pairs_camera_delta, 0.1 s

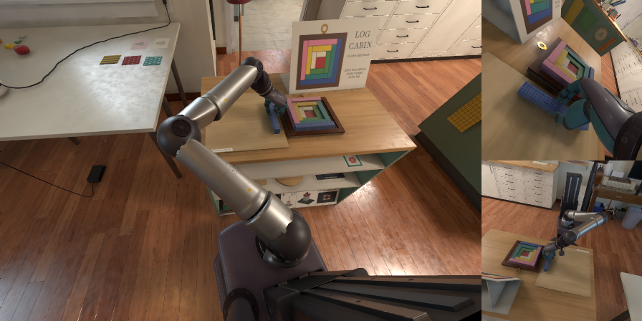R 145 -210 764, -1 55 83, 99 -8 6, 19, tips 15 29 124, 23 63 125, 6 64 125, -10 40 61, -21 39 55. Base. Camera 560, 0 -55 -83

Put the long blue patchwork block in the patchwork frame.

position x=+1 y=-10 z=-14 grip=-15 thumb thumb_x=+1 thumb_y=+12 thumb_z=-3 index index_x=-1 index_y=-7 index_z=-2 middle middle_x=+0 middle_y=-5 middle_z=-2 ring ring_x=+0 ring_y=+0 ring_z=-2 little little_x=+0 little_y=+0 little_z=-1
